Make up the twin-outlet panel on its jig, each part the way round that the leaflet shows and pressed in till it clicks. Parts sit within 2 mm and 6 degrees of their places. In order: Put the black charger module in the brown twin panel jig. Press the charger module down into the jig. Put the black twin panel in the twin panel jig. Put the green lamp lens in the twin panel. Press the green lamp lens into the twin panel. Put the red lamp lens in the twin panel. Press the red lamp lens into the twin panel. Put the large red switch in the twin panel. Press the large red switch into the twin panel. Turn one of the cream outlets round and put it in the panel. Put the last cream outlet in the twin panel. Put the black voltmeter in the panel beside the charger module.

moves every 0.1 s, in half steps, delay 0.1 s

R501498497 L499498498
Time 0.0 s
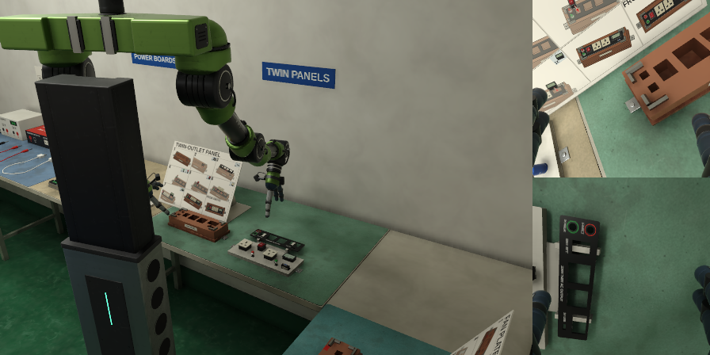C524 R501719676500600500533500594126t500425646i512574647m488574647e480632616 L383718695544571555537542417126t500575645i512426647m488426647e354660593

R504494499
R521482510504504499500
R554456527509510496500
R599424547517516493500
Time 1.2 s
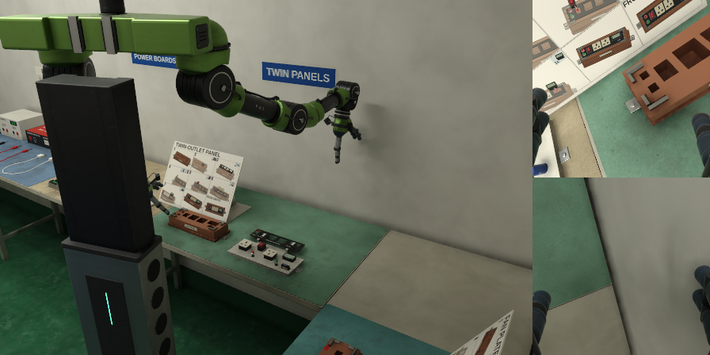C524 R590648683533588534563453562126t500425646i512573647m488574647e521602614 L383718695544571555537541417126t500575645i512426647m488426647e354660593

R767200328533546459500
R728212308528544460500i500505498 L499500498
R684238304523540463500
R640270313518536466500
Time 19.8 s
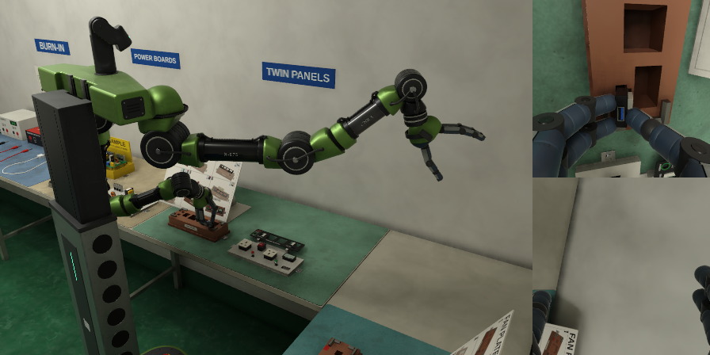C524 R625613541581558490558419493126t500425646i512573646m488574647e518614554 L436731668517598512562480576007t500512645i512488647m488490646e331702647

L494504499495500504500
L497502501492500511500
L501500503487500520500
L504502505481500526500
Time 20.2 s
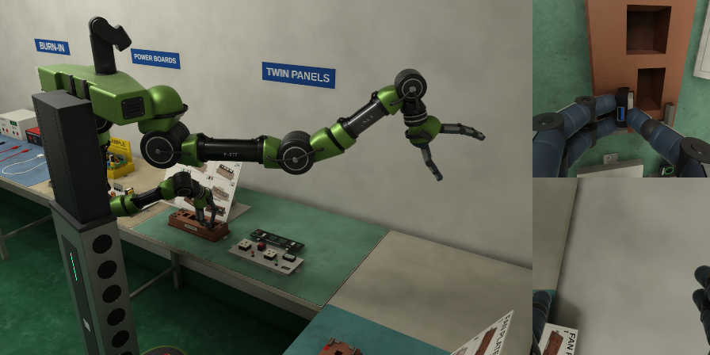C524 R625613541581558490558419493126t500425646i512573646m488574647e518614554 L436732668514599509562484577007t500512645i512488647m488490646e333702647

L506504506480500528500
L508504507482500524500i500509497
L504504505487500520500t500490496i500510496
L503504504492500511500t500489496i500511496m500508497
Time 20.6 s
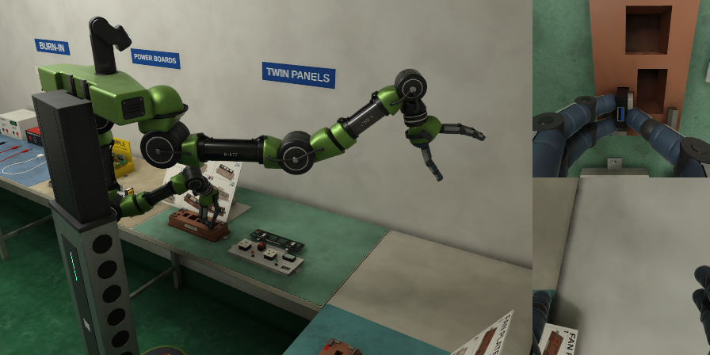C524 R625613541581558490558419493126t500425646i512573646m488574647e518614554 L437732669497600498563503577006t500512645i512488647m488490646e346704647

Lt500488495i500512495m500509496
hold
hold
L496498500
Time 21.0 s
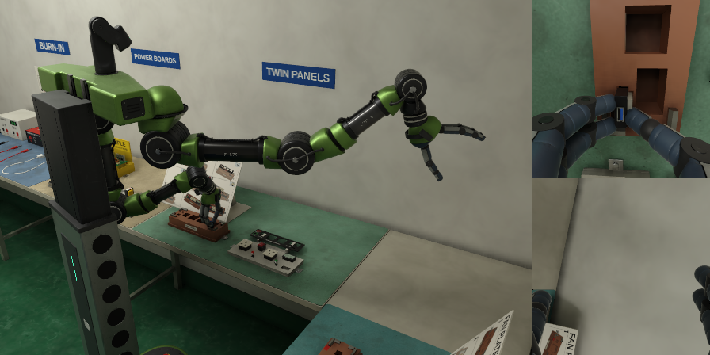C524 R625613541581558490558419493126t500425646i512573646m488574647e518614554 L437732669495600496563506577006t500512645i512488647m488489646e348704647

L496490500
L497482501500500500500
L498478499501500498500t500493498i500509497m500506498
L495482497508500489500
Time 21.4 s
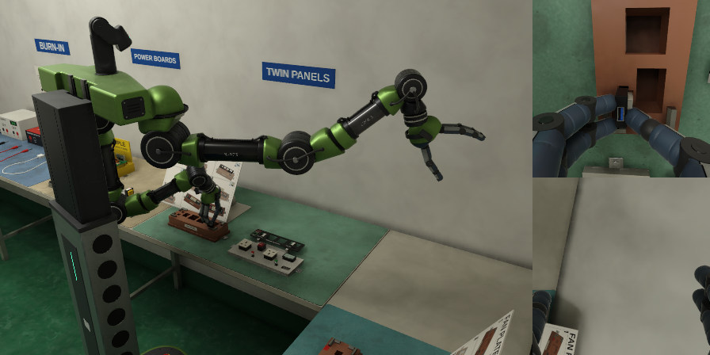C524 R625613541581558490558419493126t500425646i512573646m488574647e518614554 L437730669495600496563506577006t500512645i512488647m488489646e349704647

L489488494516498475500t500492497
L486494492524498465500
L486494492525498463500
L491496495517500473500
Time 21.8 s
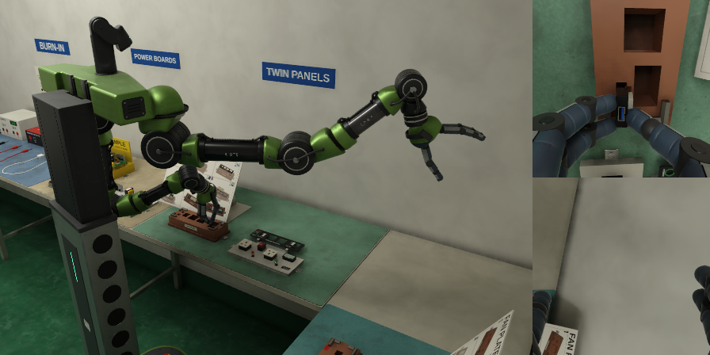C524 R625613541581558490558419493126t500425646i512573646m488574647e518614554 L436728668509599506562490578007t500512645i512488647m488489646e341703646

hold
hold
hold
hold
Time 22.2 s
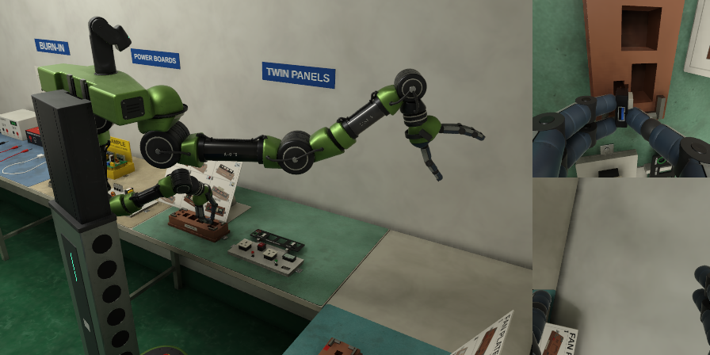C524 R625613541581558490558419493126t500425646i512573646m488574647e518614554 L436728668518598511561481577007t500512645i512488647m488489646e333702647

hold
R494496499
L496498500
L496498500
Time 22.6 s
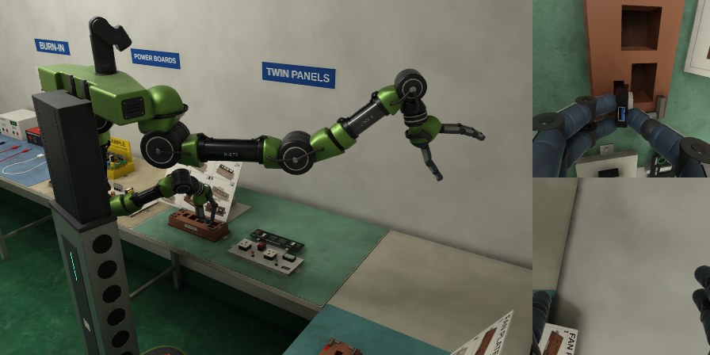C524 R625613541581558490558419493126t500425646i512573646m488574647e518614554 L436728668518598511561481577007t500512645i512488647m488489646e333702647

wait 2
L496500500
L496504498503498499500
L496508498505498498500
L499512497508498498500
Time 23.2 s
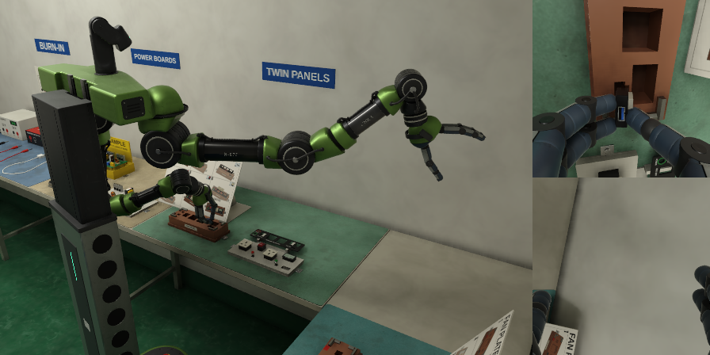C524 R625613541581558490558419493126t500425646i512573646m488574647e518614554 L436728668518598511561480577007t500512645i512488647m488489646e332702647

L498514499
L498514499
L496512500
L496510500
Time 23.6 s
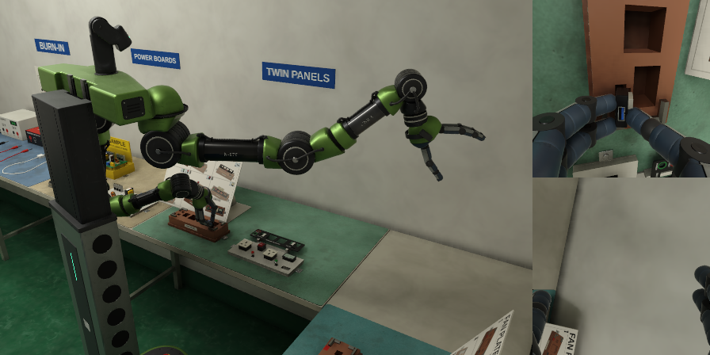C524 R625613541581558490558419493126t500425646i512573646m488574647e518614554 L436731668518597515560477577007t500512645i512488647m488489646e331702647

L494506499499500502500
L494504499495500504500
L497502501492500511500
L501502503485500519500
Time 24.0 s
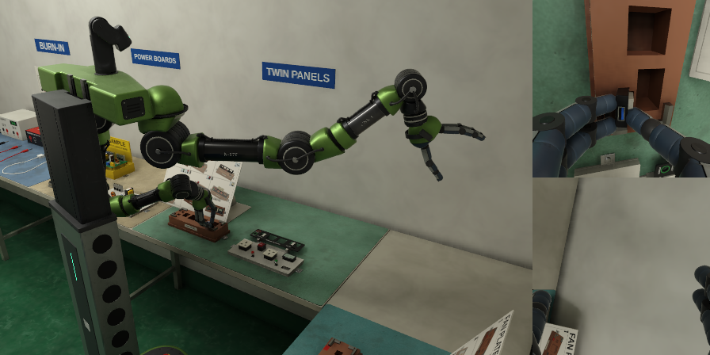C524 R625613541581558490558419493126t500425646i512573646m488574647e518614554 L435732668516598513561480577007t500512645i512488647m488489646e332702647

L505502507481500526500
L505502507480500528500
L506500506482500524500t500491496i500509496
L504500505487500520500t500492497
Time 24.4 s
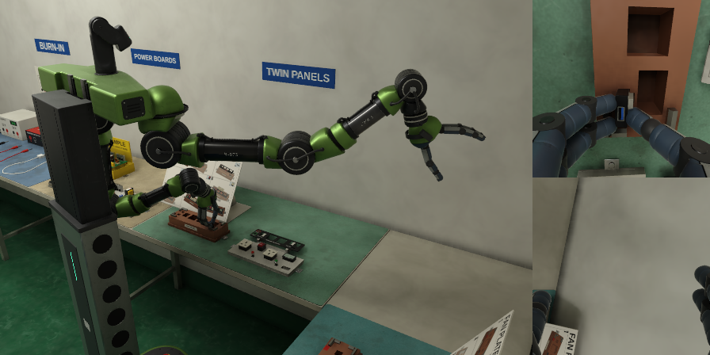C524 R625613541581558490558419493126t500425646i512573646m488574647e518614554 L437733668501600502562498578007t500512645i512488647m488489646e343704646

hold
hold
hold
Li500508497
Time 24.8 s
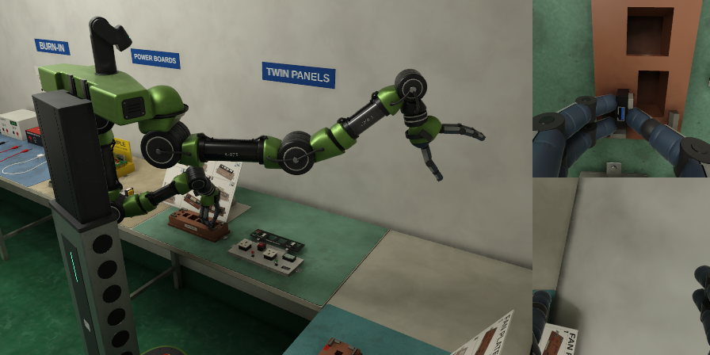C524 R625613541581558490558419493126t500425646i512573646m488574647e518614554 L437733669495600499562504578007t500512645i512488647m488489646e347704647

Lt500496498i500504498m500503499
Lt500501500i500499500m500499500
Lt500502500i500498500m500498500
Lt500503500i500497500m500497500
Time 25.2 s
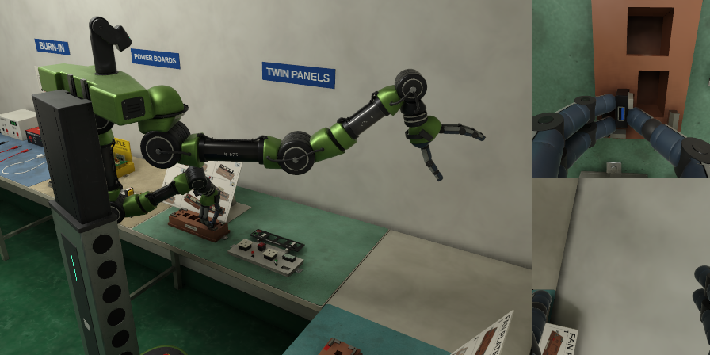C524 R625613541581558490558419493126t500425646i512573646m488574647e518614554 L437733669495600499562503578010t500514645i512486647m488488646e347704647

Lm500497500
hold
hold
Lm500498500
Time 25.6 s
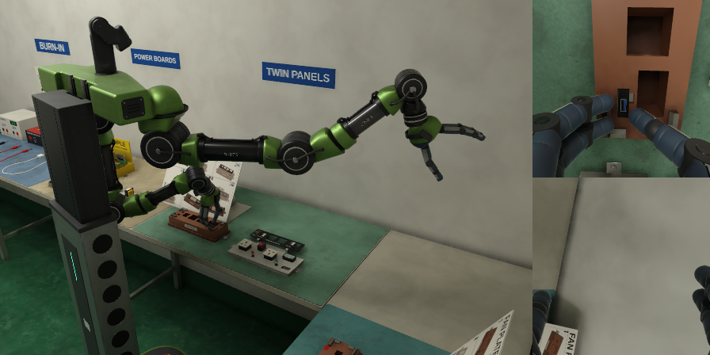C524 R625613541581558490558419493126t500425646i512573646m488574647e518614554 L437733669495600499562503578014t500516645i512485647m488486646e347704647

L497488501
L497472501
L489466494496500500500
L476476485490500501500
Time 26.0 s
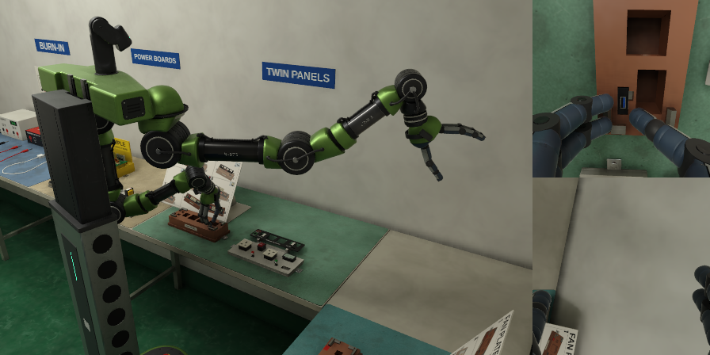C524 R625613541581558490558419493126t500425646i512573646m488574647e518614554 L437729669496600499562504578015t500516645i512484647m488485646e348704647

L472500485487500502500t500501500
L478526490
L490534497
L496530498
